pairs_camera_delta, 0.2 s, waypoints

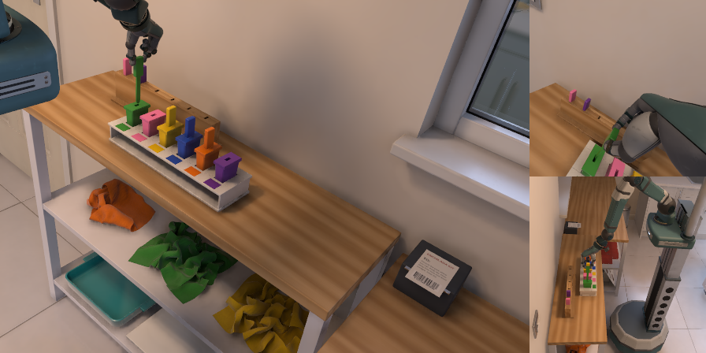R -301 -283 1197, -37 65 66, 60 -37 71, 10, tips 15 28 124, 15 62 125, 7 45 62. Camera 737, 15 -80 -58

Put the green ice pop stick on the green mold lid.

position x=-2 y=+4 z=+2 rotation rx=-0.1 ry=-0.1 rz=+0.1 grip=-10 thumb thumb_x=+1 thumb_y=+15 thumb_z=-5 index index_x=+2 index_y=-14 index_z=-5 middle middle_x=+0 middle_y=+0 middle_z=+0
